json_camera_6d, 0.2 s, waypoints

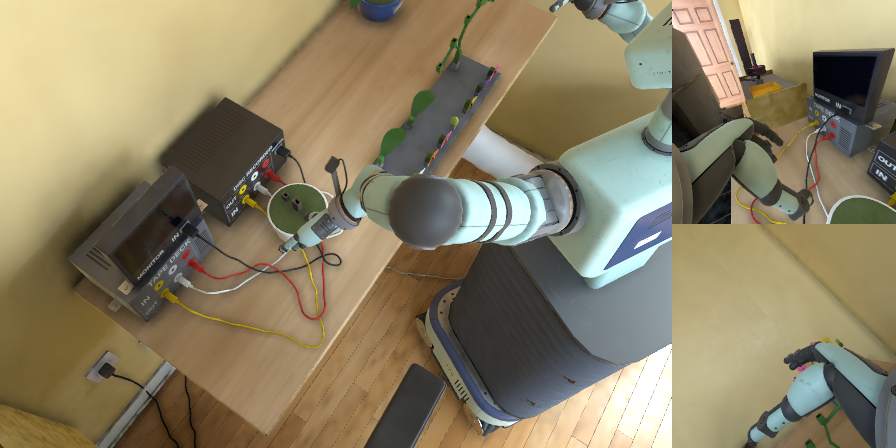R 439 -497 1212, -92 28 -27, -35 -90 25, 81, tips 13 -10 103, 18 89 104, 3 90 105. L -79 17 1098, -46 7 89, 59 -72 36, 45, tips 13 0 101, 12 -78 102, 5 -37 62. Base. Camera 1182, 0 -45 -89
{"right": {"position": [0.439, -0.497, 1.212], "rotation": [0.177, -0.324, -0.929, -0.349, -0.903, 0.249], "gripper": 0.081, "thumb": [0.013, -0.010, 0.103], "index": [0.018, 0.089, 0.104], "middle": [0.003, 0.090, 0.105]}, "left": {"position": [-0.079, 0.017, 1.098], "rotation": [-0.661, -0.693, -0.289, 0.593, -0.718, 0.364], "gripper": 0.045, "thumb": [0.013, 0.000, 0.101], "index": [0.012, -0.078, 0.102], "middle": [0.005, -0.037, 0.062]}, "base": [0.000, 0.000, 0.000]}

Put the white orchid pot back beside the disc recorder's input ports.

{"done": true}
